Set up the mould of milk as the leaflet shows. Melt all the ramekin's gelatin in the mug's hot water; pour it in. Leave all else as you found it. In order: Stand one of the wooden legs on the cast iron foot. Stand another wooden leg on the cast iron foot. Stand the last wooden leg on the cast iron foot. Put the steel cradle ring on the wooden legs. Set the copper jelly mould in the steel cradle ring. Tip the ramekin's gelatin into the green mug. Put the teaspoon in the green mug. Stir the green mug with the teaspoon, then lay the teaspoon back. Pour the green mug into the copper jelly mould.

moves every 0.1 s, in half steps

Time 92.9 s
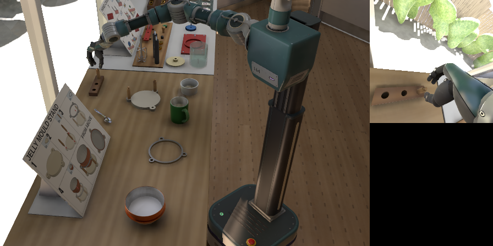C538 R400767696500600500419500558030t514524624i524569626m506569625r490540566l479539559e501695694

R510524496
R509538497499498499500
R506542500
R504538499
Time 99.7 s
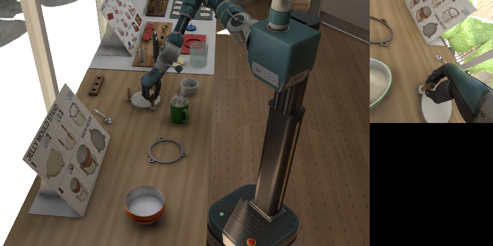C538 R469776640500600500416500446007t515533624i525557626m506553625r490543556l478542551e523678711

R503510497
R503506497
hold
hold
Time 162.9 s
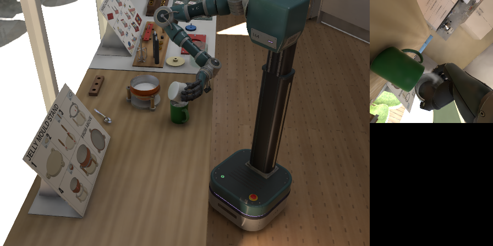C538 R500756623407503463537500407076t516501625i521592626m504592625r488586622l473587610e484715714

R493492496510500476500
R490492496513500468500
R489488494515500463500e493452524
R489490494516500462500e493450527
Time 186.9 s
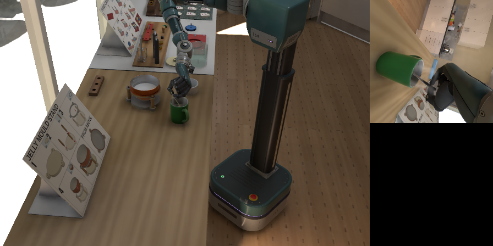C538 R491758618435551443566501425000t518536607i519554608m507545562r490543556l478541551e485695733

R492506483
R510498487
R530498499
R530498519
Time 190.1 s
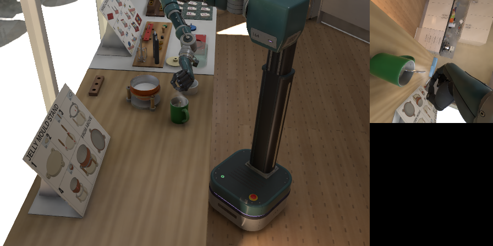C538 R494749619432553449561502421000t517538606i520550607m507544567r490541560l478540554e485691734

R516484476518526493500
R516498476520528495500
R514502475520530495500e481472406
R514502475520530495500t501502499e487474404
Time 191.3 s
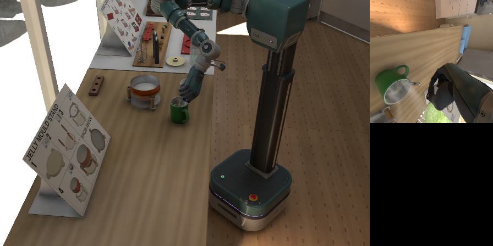C538 R501750607431569519509534407000t517539606i520551607m507544568r490542560l478540555e483679682

R510502485513518496500
R506500492507510499500
hold
R503498500
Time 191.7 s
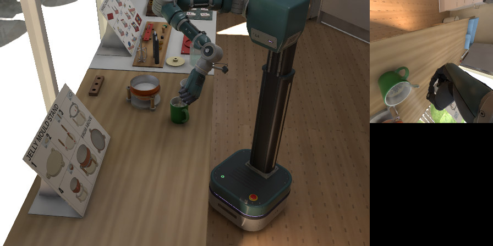C538 R502750606433569526504538408000t517539606i520551607m507544568r490542560l478540555e485679676

hold
hold
Rt501500502i499502504
Rt501491510i496515514m500500502r500499501
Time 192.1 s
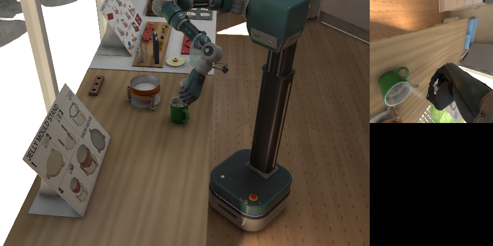C538 R502750605433569526504538408000t517538608i519552610m507544568r490542560l478540555e485679676

Rt499472518i495536519m500499504r500500502l501500501
Rt497457515i497544512m500501503r500498503l501499502
Rt499464506i499536501m500500504r500498504l501499503
Rt500479499r500499503
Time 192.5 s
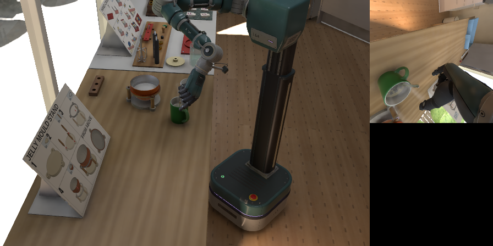C538 R502750605433569526504538408062t516496625i515601625m507544573r490539564l479539557e485679676

Rt499489498i500508498r500500502l500500502
hold
Rt499497499r500501501l500500501
Rl500500501
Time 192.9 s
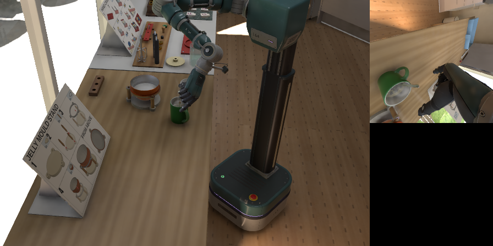C538 R502750605433569526504538408072t515488623i515606624m507544574r490540566l479539559e485679676

Rt500509502i500497501
Rt500515502i500492502
Rt500515501i500489501
Rt500511500i500487501
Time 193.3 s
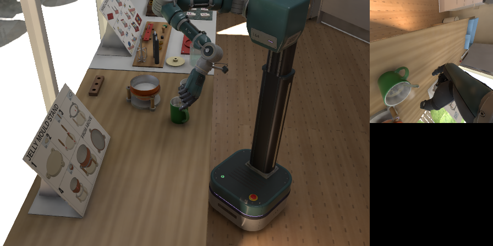C538 R502750605433569526504538408051t515503625i515595626m507544574r490540566l478539559e485679676

Rt500510500i500489500
Rt500512500i500489500
Rt500513500i500490500
Rt500510500i500489500
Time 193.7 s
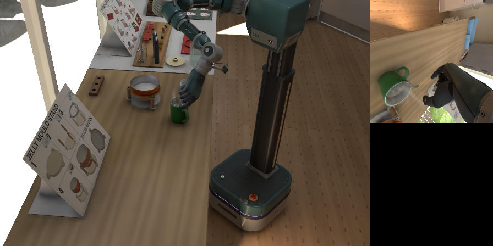C538 R502750605433569526504538408030t515517625i515581626m507544574r490540566l478539559e485679676

Rt500503500
Rt501508499i501490499m500500499r500500499l501500499
Rt500500499i500497500m500500501r500499500l501500500
Rt500504499i500494499m499500500
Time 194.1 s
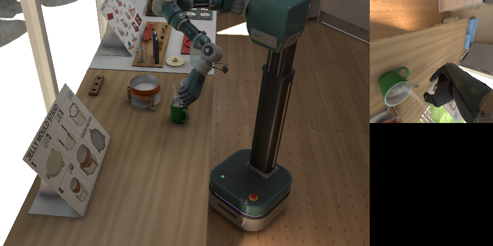C538 R502750605433569526504538408021t515522624i515572625m507544574r490540566l479539559e485679676

Rt501516496i502483496m500500498r500500498l500501499
Rt500500501i500499500m500500501r500501500l500500501
Ri499506501m500500501r500500501l500500501
Rt499491502r500500501
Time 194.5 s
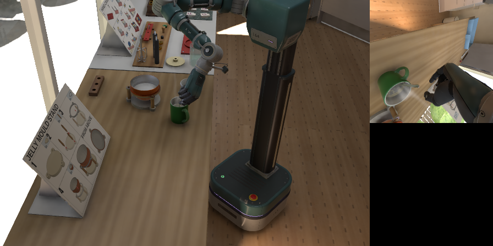C538 R502750605433569526504538408018t515524624i515570625m506544574r490540566l479539560e485679676

hold
R503504503501500499500i500501500
R498518510506500497500e501502499
R494534517510500499500
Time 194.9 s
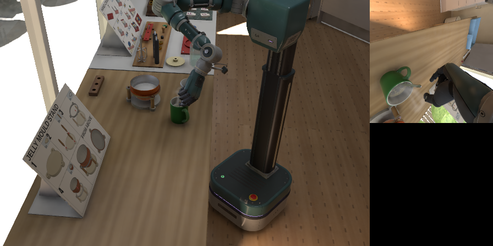C538 R501753607433569528504541409020t515522625i515571625m506544574r490540566l479539560e485679676

R493542521510500499500
R493544521509502497500
R496536518
R500526514
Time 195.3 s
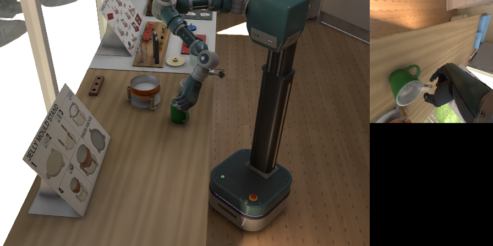C538 R500761611435569532504545411021t515522625i515572625m506544574r490540566l479539560e484683677

R503514509
hold
hold
Rt500501500
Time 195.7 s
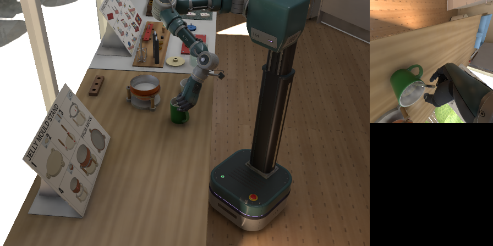C538 R500762612435569532504545411021t515522625i515572625m506544574r490540566l479539560e484684678

R504498499t500506500i500496500
R506500497
Rt500505500i500496500
Rt500505500i500496500
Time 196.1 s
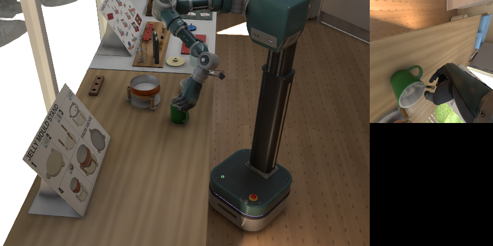C538 R500762611435569531504545411012t515528625i515568625m506544574r490540566l479539560e484684677

Rt500504500i500496500
Rt500504500i500496500
Rt500505500i500496500
Rt500505500i500496500
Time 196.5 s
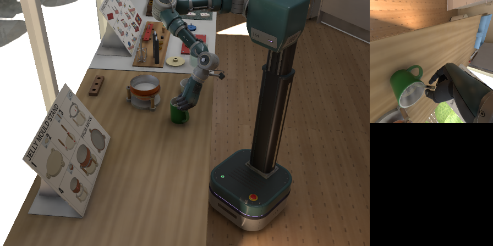C538 R500762611435569531504545411004t515534625i516563625m506544574r490540566l479539560e484684677

Rt500505500i500495500
Rt500505500i500495500
Rt500505500i501495500
Rt500505500i501495500
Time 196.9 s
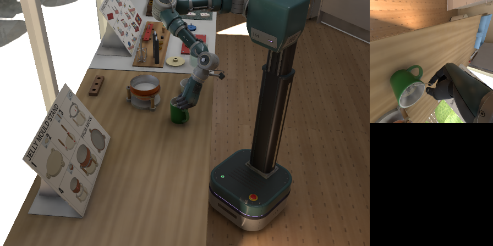C538 R500762611435569531504545411000t515540625i516557626m506544574r490540566l479539560e484684677

Rt500504500i501495500
Ri500495500
Rt500504499i500496499
Rt501512496i502489496m500500498r500500498l500500498
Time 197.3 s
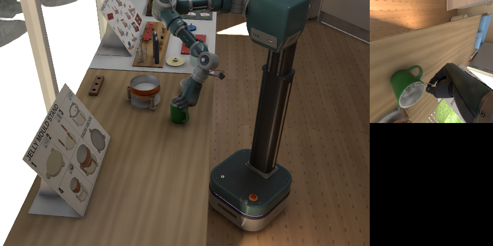C538 R500762611435569531504545411000t515542625i516553626m506544574r490540566l479539560e484684677

Rt501511496i502490496m500500497r500500497l501500497
R504498501501498499500t501506498i501495498r500500498l501500498
R504498499503494497500t500500499i500500499m500500499
R504498499504488493500t500490500i499509500m500500502r500500502l500500502
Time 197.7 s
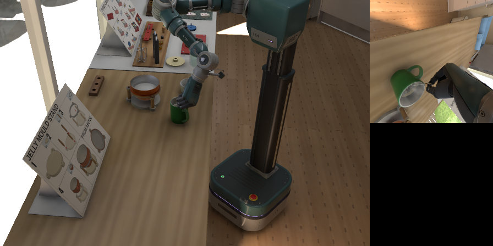C538 R500762611435569531507546411000t515542624i517554625m506544571r490540564l479539557e484684677

R504500499509482489500t500484500i499513500m500500503
R503500500511476486500
R501500499513474482500i499507500r500500501
R503500497513474482500
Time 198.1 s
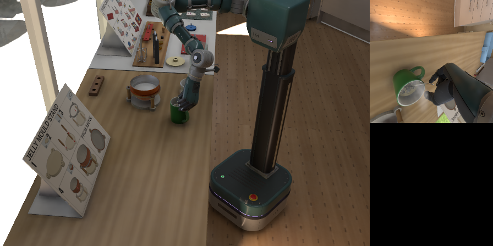C538 R500762611438574526527551418013t515527625i516567625m506544574r490540566l479539559e483683681

R503500497513474482500i499501500
R504500499513474482500
R504500499513474482500
R504500499513472482500e499498507
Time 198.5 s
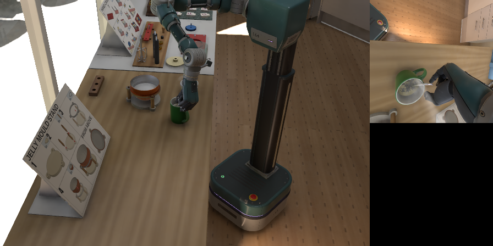C538 R501763610444580522548553430014t515526625i515567625m506544574r490540566l479539559e482682683

R504500499513472482500
R504500499511476483500
R508498503510480487500
R513494507507484490500
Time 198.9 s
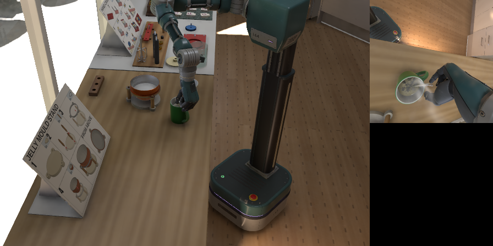C538 R502763610449584519564552444014t515526625i515567625m506544574r490540566l479539559e482683684

R517490509
R515490510
R511494506
hold
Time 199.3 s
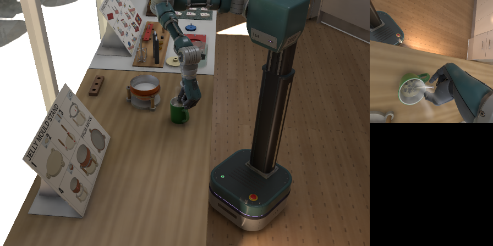C538 R504762612450585519566551445014t515526625i515567625m506544574r490540566l479539559e482682685

hold
hold
Rt500504500i500497500
Rt500506500i500495500
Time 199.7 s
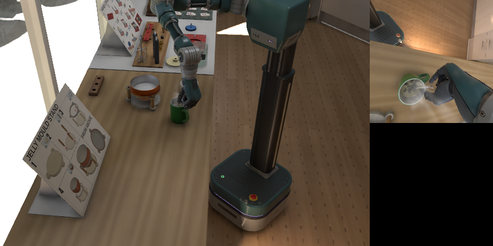C538 R504762611450585519566551445012t515528625i515566626m506544574r490540566l479539559e482682685

Rt500506500i500495500
Rt500505500i501495500
Rt500505500i501495500
Rt500505500i501495500
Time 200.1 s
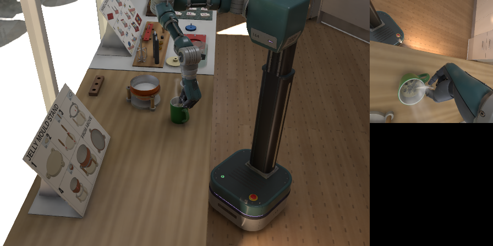C538 R504762611450585519566551445002t515535625i516559626m506544574r490540566l479539559e482682685

Rt500505500i500495500
Rt499505500i500494500
Rt499505500i500494500
Rt500504499i501496499
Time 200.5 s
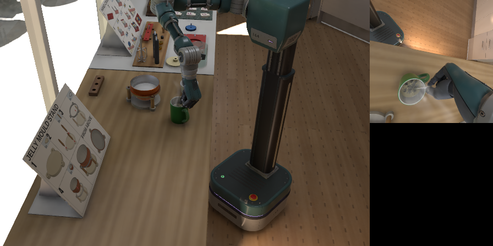C538 R504762611450585519566551445000t515539625i516555626m506544574r490540566l479539559e482682685

Rt501511496i502489496m500500498r500500498l500500499
Rt502519492i503483492m500500497r500500497l500500497
Rt503524490i503482491m500500497r500500497
Rt504525490i504481491m500500497r500500497l501501497
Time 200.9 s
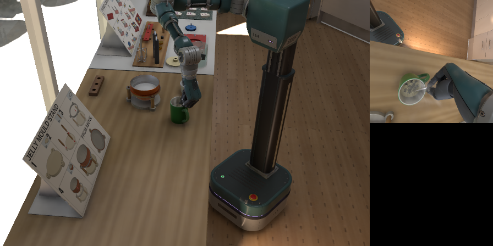C538 R504762611450585519566551445000t514541624i517552625m506544571r490540563l479539557e482682685

Ri504479490m500500497r500500497
Rm500500497r500500497l501501498
Rt504522491m500500497r500500497l500500498
R501498501
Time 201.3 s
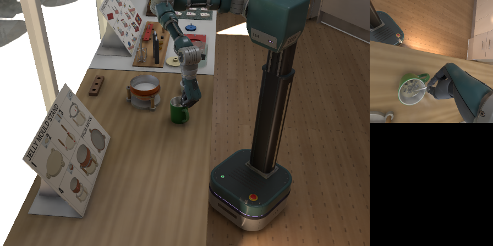C538 R504762611450585519566551445000t514541624i517553626m506544567r491540559l479540554e482682685

R500494503496504496500m500500497r500501497l500500498
R500488506489508491500
R498482510483512489500i504478490m500500497l500501498e491496551
R497478514480514486500m500501498r499501499
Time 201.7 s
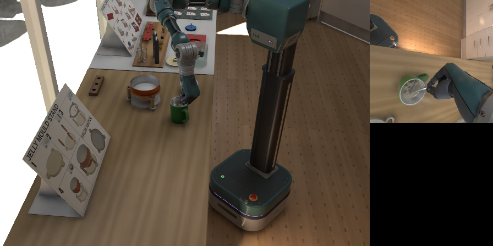C538 R504759613457589514566542437000t514542624i517553626m506544564r491541557l479541552e481682690

R498478516478514483500
R498480516478514483500
R498482516478514483500t505522491r500502499l500501500
R498484516478514483500
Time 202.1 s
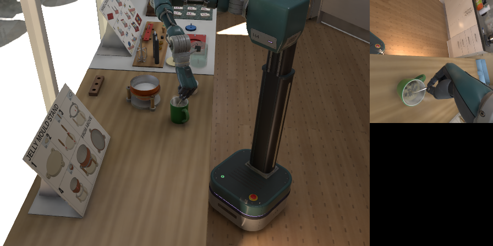C538 R503756616469595503563523426000t514542624i517553626m506545563r490542556l478542551e479684704

R497488517476516484500
R496490521478516486500
R496492521479514484500
R494494520478514483500
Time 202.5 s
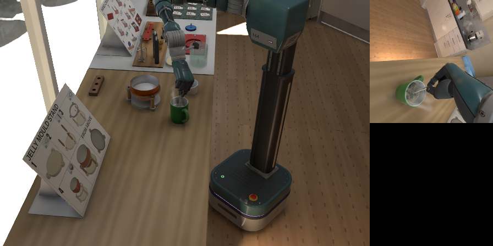C538 R502754619480597490556504417000t514542624i517553626m506545563r490543556l478542551e481687719

R490498521478514483500
R487500521479514484500
R490500518482512487500
R494500511487508490500
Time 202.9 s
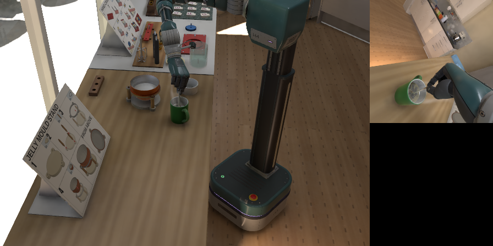C538 R500754623488597478547486413000t514542624i517553626m506545563r490543556l478542551e484691731

R500500506
R501500501
hold
hold
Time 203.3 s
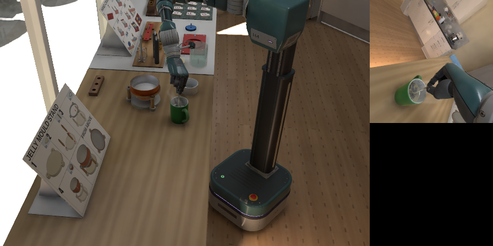C538 R499754623490597477547484413000t514542624i517553626m506545563r490543556l478542551e484692733

R509498483
R513500470t506522490m500500499e489494469
R520500486
R518500516
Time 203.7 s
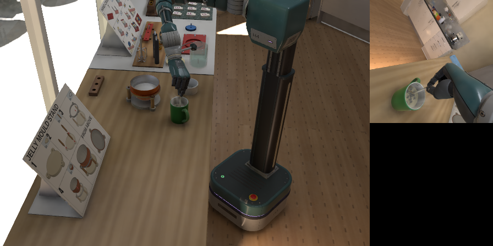C538 R501754620490597477547484413000t515542624i517553626m506545563r490543556l478542551e483691729

R503498531
R483498522
R475500497500502500500
R482500476
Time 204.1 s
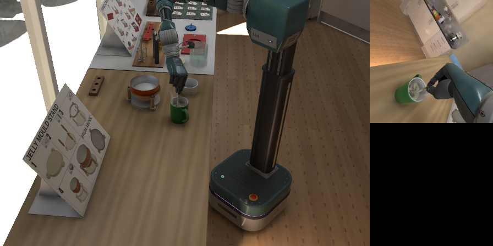C538 R498754623490597477546484413000t515542624i517553626m506545562r490543556l478542551e485691733

R506500469
R527498479
R534498503
R524498524
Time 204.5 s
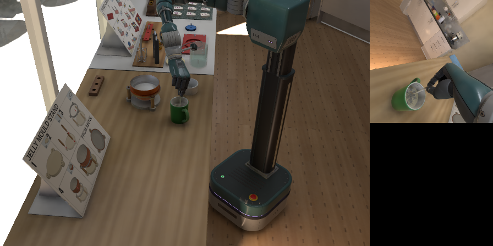C538 R502754620489597477546484413000t515542624i517553626m506545562r490543556l478542551e483691729

R501498530
R481498521
R473500495
R482500476e492494477
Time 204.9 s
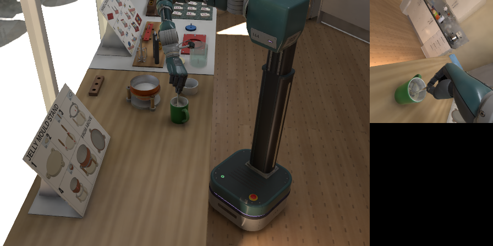C538 R498754623490597477546484413000t515542624i517553626m506545562r490543556l478542551e485691733

R506500469
R527498479
R534498503
R524498524t506521491
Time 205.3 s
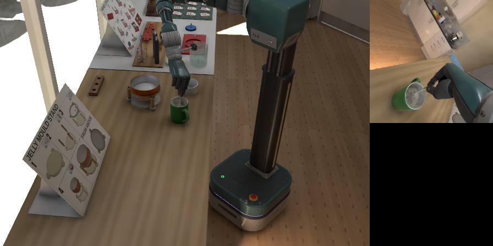C538 R501754620489597477546484413000t515542624i517553626m506545562r490543556l478542551e483690729

R501498530
R481500521
R473500495
R483500477
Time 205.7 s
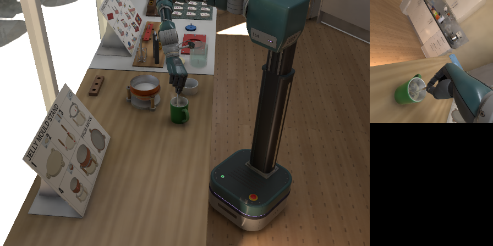C538 R498754623489597477546484413000t515542624i517553626m506545562r490543556l478542551e484691733

R507500470
R527498479
R534498503
R524498524
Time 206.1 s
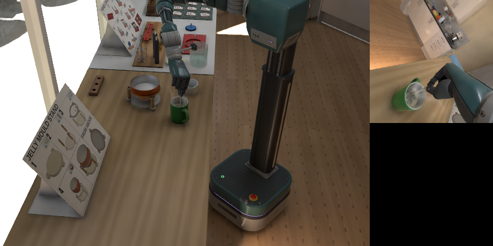C538 R502754620489597477546484413000t515542624i517553626m506545562r490543556l478542551e483691729

R501500530
R481500521
R473500495
R482498476e492494477
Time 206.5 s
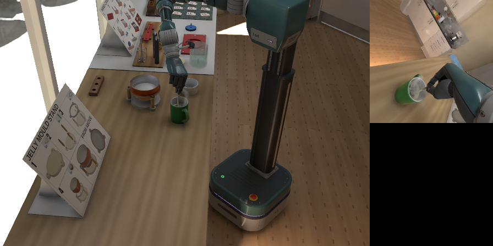C538 R498754623490597477546484413000t515542624i517553626m506545562r490543556l478542551e485691733

R506498469
R527498479
R534498503
R524498524
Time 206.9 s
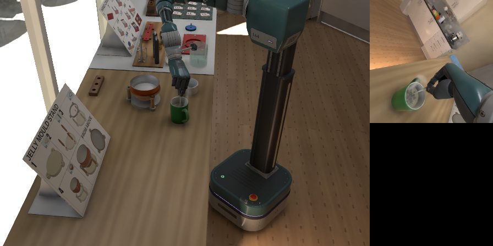C538 R501754620489597477546484413000t515542624i517553626m506545562r490543556l478542551e483690729

R501498530
R481500521
R473500495
R483500474
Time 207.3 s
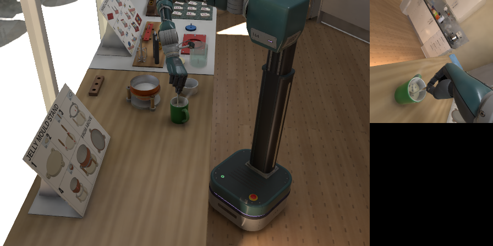C538 R498754623489597477546484413000t515542624i517553626m506545562r490543556l478542551e484690733

R506498469
R527498479
R535498505
R525498526
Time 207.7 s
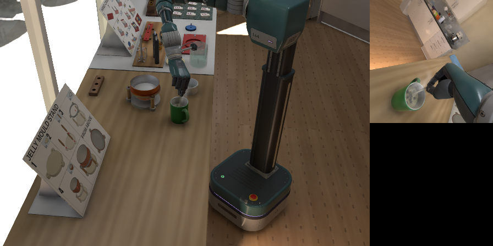C538 R502754620489597477546484413000t515542624i517553626m506545562r490543556l478542551e483690729

R501500530
R480500520
R473500495e499494499
R480500477
